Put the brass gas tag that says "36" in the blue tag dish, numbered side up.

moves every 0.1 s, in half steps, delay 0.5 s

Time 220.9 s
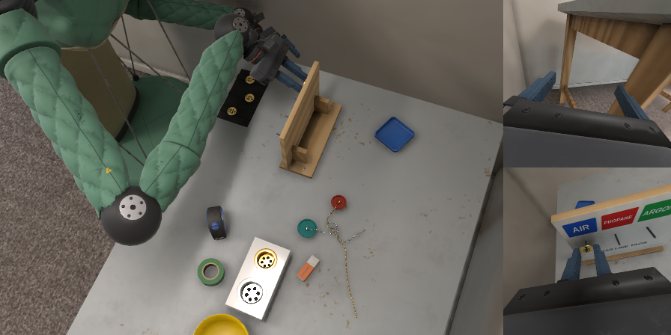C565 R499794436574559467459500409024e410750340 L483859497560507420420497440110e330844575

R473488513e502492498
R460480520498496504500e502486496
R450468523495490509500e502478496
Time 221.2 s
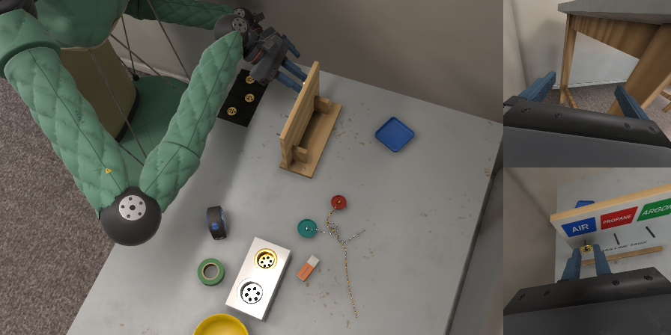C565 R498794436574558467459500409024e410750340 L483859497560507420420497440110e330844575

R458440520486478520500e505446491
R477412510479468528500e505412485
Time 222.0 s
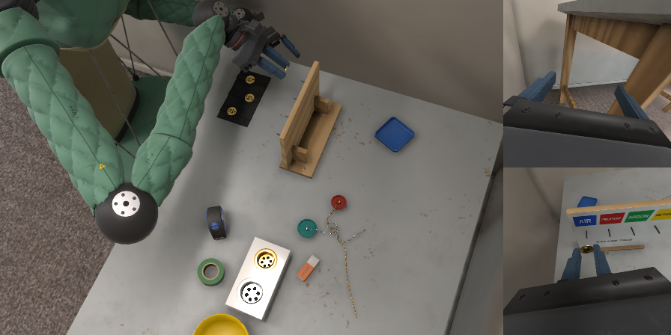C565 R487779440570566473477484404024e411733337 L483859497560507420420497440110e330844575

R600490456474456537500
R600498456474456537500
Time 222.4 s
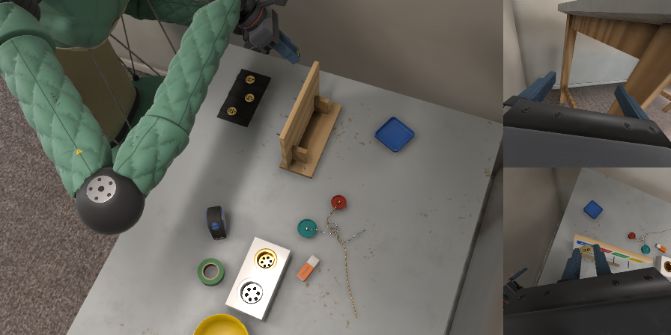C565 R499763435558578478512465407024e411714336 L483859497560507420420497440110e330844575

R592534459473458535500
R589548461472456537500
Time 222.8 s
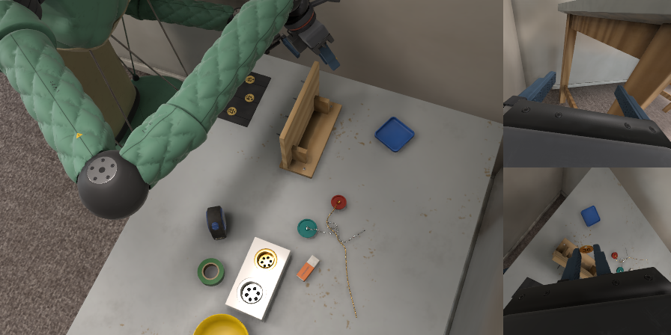C565 R520762425542588478550457425024e419708342 L483859497560507420420497440110e329845575

R554590476472456537500
R542596482471456535500
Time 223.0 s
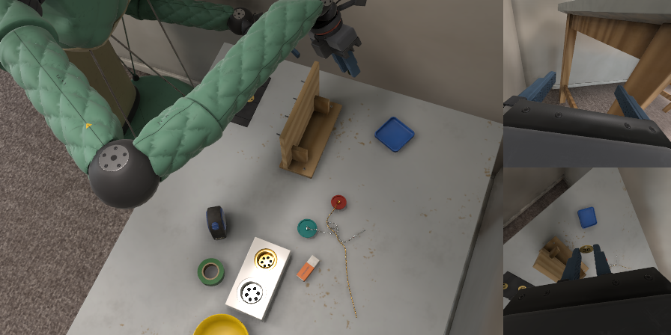C565 R530765421534591476566459437024e425705346 L483859497560507420420497440110e329844575

R529596489473458533500
R519586494477464528500
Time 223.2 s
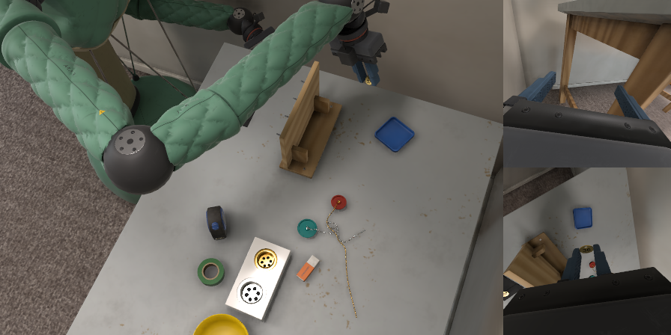C565 R539771417526592471580463452024e432706352 L483859497560507420420497440110e329844575

R510566497480472524500
R504554500486478520500
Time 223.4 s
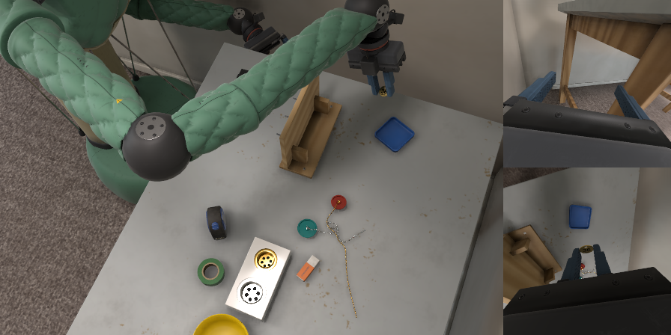C565 R546780414518592466590471469024e438708359 L483859497560507420420497440110e329844575

R502536500489484513500
R500524500493490509500
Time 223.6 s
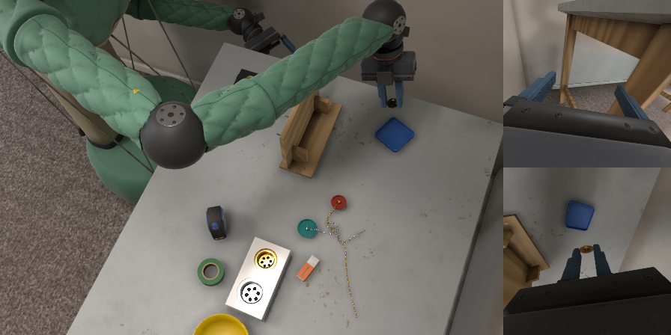C565 R550790412512591460597481486024e444711365 L483859497560507420420497440110e329844575

R500510502496494504500
R498504502
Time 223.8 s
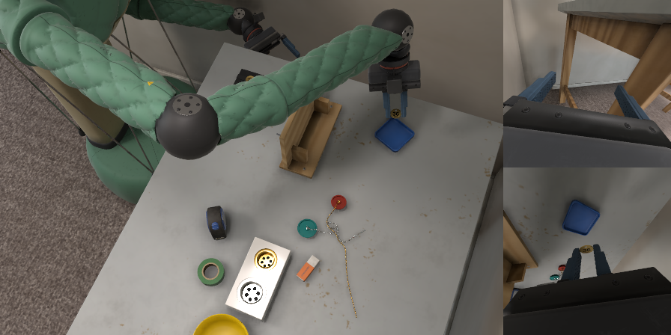C565 R552798411508588454599490499024e448714370 L483859497560507420420497440110e329844575

R498500500
hold
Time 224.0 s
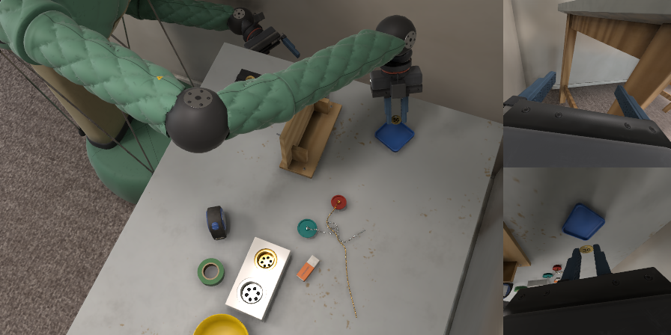C565 R553804411506587450600497506024e449716372 L483859497560507420420497440110e329844575

hold
hold
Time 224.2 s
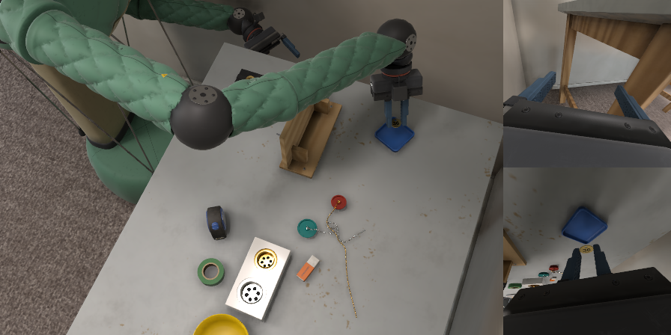C565 R553806411505586448600500509024e450717374 L483859497560507420420497440110e329844575

hold
hold
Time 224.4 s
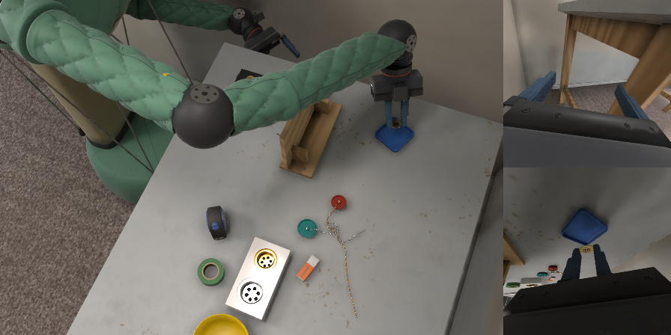C565 R553806411505586449600500510024e450717374 L483859497560507420420497440110e329844575

hold
hold
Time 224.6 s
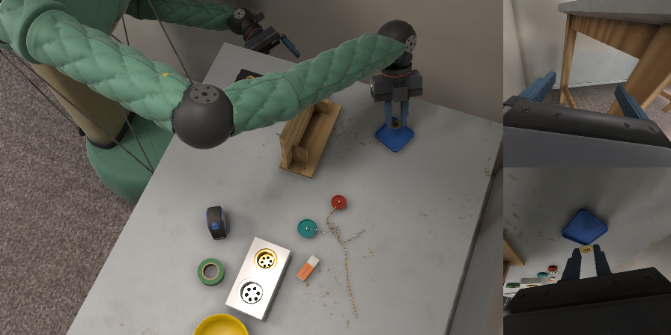C565 R553806411505586449600500510024e450717374 L483859497560507420420497440110e329844575

R498510498
R500522496
R500534498
R500538498
R500532500
R500524500
R498514502
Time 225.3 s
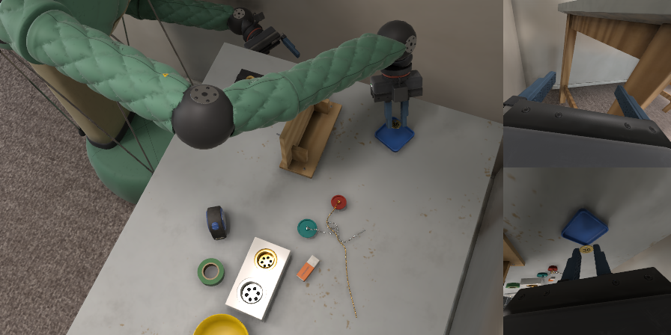C565 R553808411505586449600500510024e450718374 L483859497560507420420497440110e329844575

R496506500
R498498500
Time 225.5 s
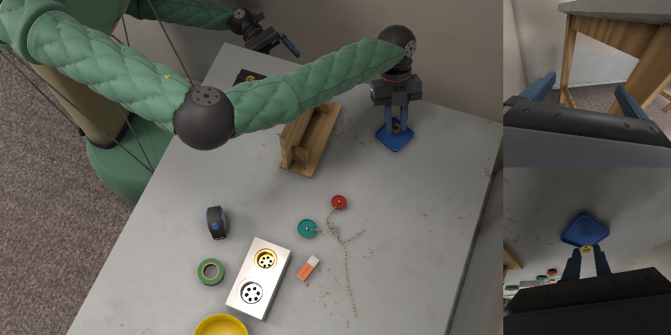C565 R553812410505586449600500510024e451721374 L483859497560507420420497440110e329844575

hold
hold
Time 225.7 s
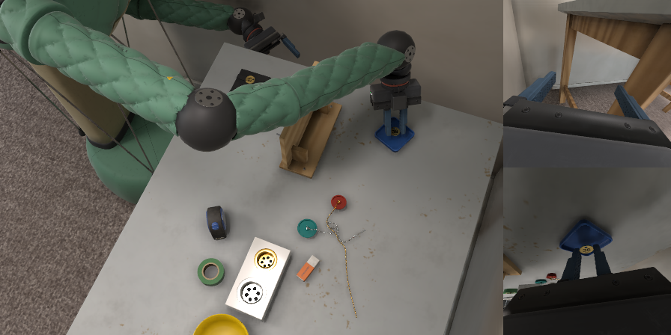C565 R553815410505586449600500510024e451722375 L483859497560507420420497440110e329844575

R498498502
hold
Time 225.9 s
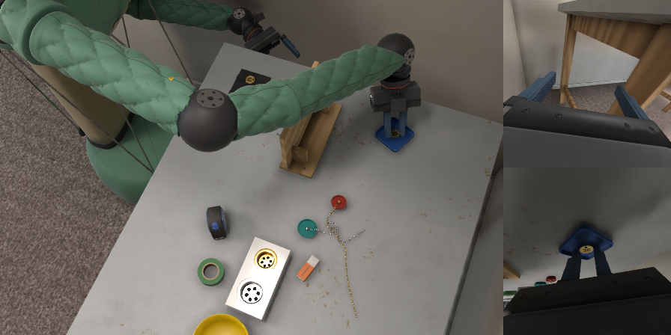C565 R553817410505586449600500510024e451723375 L483859497560507420420497440110e329844575

hold
R498496500498500500510
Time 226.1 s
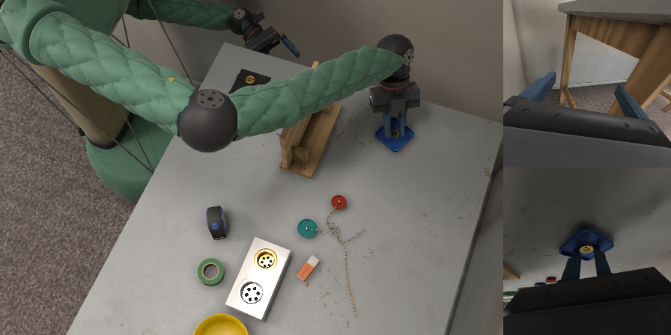C565 R553817410505586449600500510024e451723375 L483859497560507420420497440110e329844575

R498496500498500500508
hold
hold
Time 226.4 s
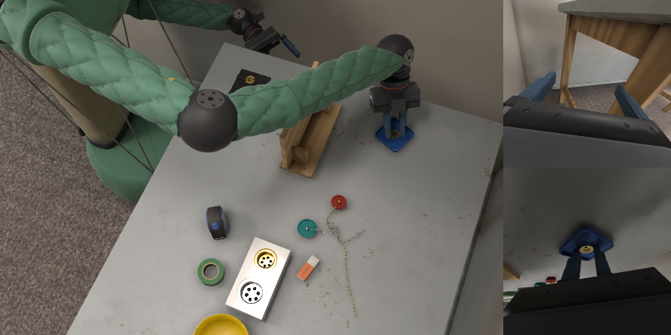C565 R553817410505586449600500510024e451723375 L483859497560507420420497440110e329844575

R498490502
R498478502
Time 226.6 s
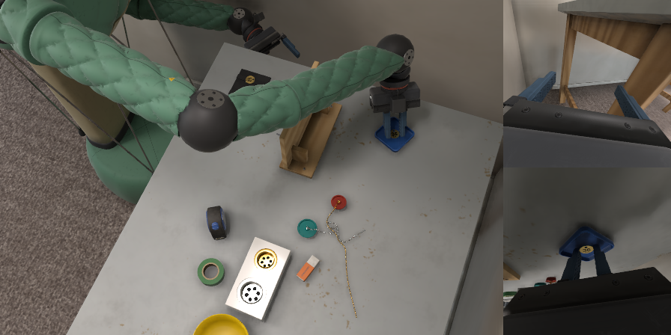C565 R553817410505586449600500510024e451723375 L483859497560507420420497440110e329844575

R498458502500500500513
R498442504
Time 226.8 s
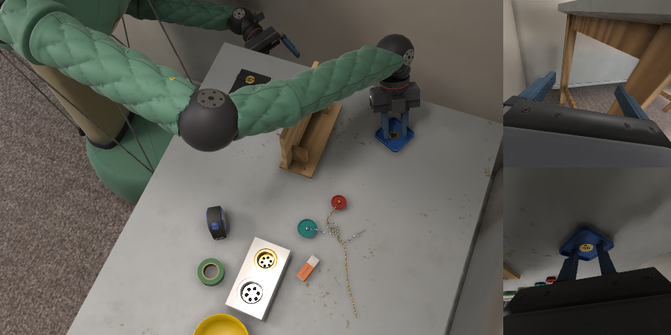C565 R553817410505585448600500510033e451723375 L483859497560507420420497440110e329844575

R497428512500500500540
R496418522500500500540
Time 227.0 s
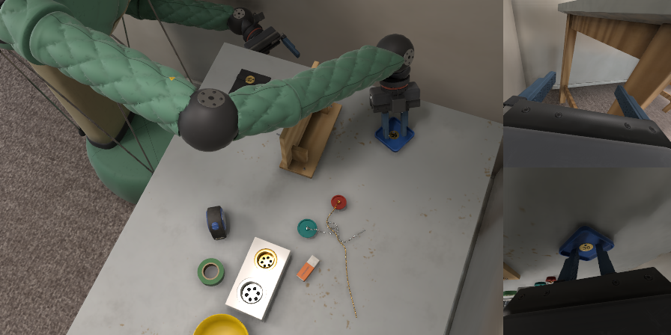C565 R553817410505585448600500510032e451723375 L483859497560507420420497440110e329844575

R495420529500500500540
R497430528500500500535
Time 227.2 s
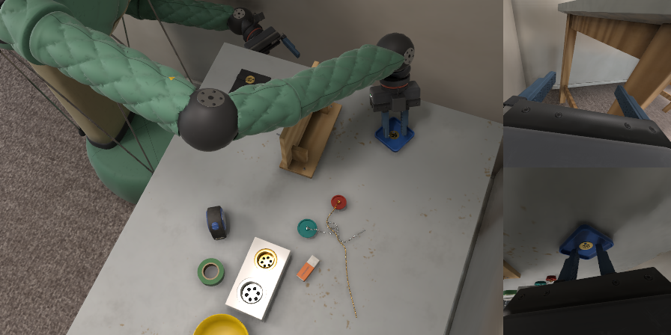C565 R553815410505585448600500510032e451721375 L483859497560507420420497440110e329844575

R496446524e507474513
R496458519
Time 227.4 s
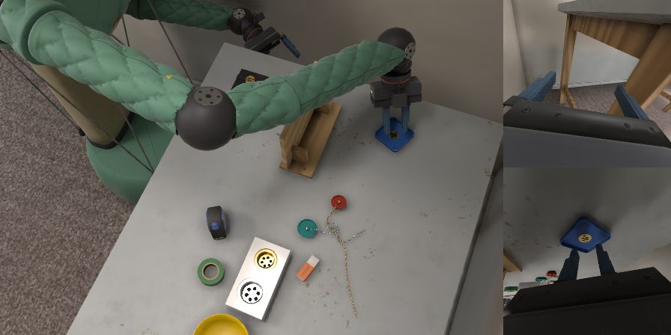C565 R553809411505585448600500510046e451717374 L483859497560507420420497440110e329844575

R497472510
R499486506
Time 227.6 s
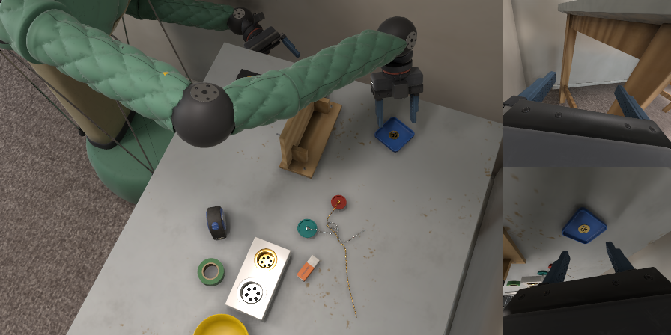C565 R553798414505585448600500510096e451713374 L483859497560507420420497440110e329844575

hold
hold
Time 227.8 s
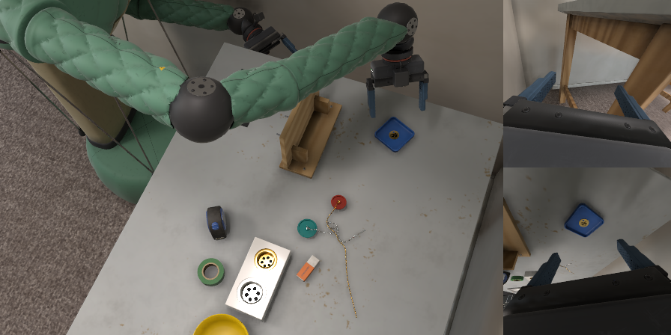C565 R553794416506585448599500510110e451709375 L483859497560507420420497440110e329844575

hold
hold
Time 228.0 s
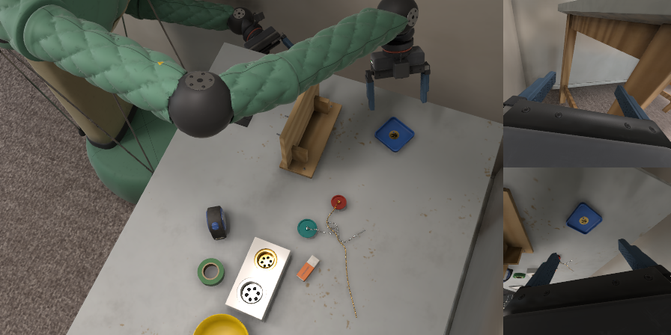C565 R552790418505585448599500510110e451707375 L483859497560507420420497440110e329844575

hold
hold
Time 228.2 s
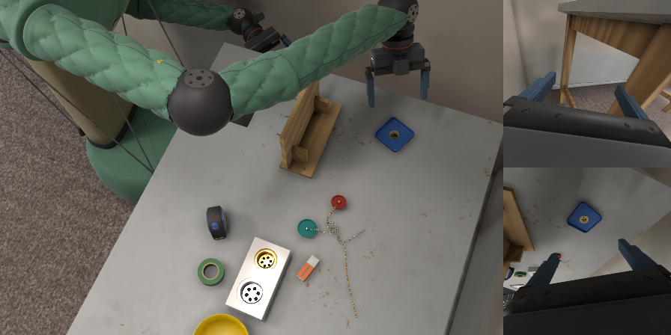C565 R552789418505585448599500510110e451707375 L483859497560507420420497440110e329844575

hold
hold
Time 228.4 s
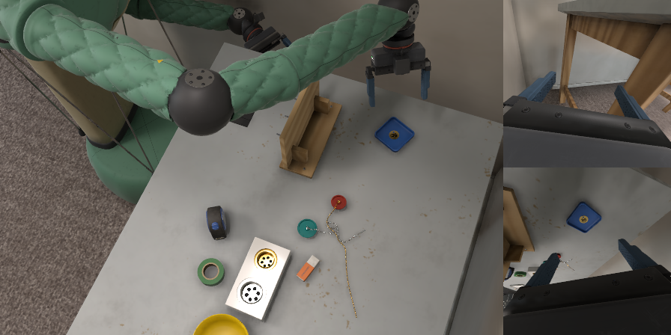C565 R553789418505585448599500510110e451707375 L483859497560507420420497440110e329844575

hold
hold
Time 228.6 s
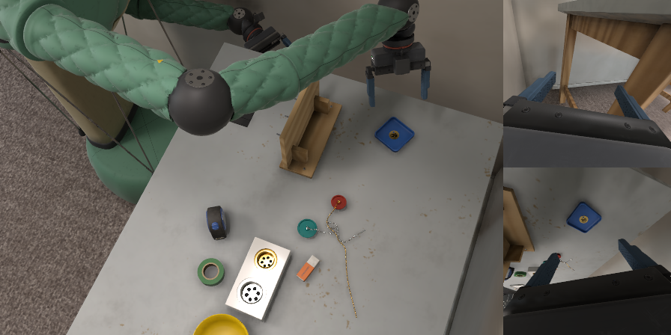C565 R552789418505585448599500510110e451707375 L483859497560507420420497440110e329844575

hold
hold
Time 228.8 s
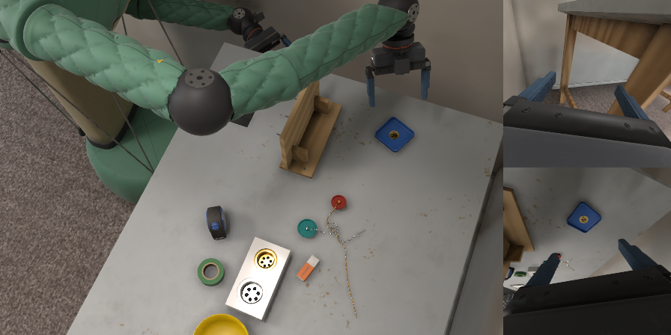C565 R552789418505585448599500510110e451707375 L483859497560507420420497440110e329844575

hold
hold
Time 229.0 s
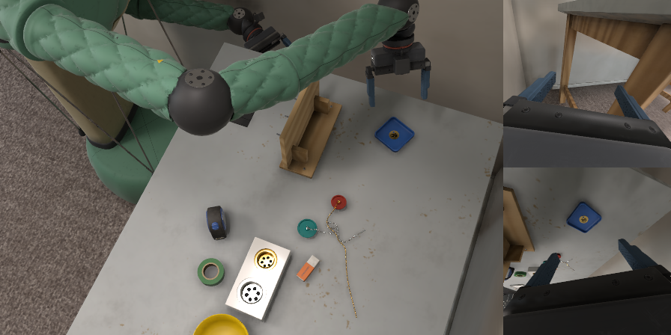C565 R552789418505585448599500510110e451707375 L483859497560507420420497440110e329844575

done
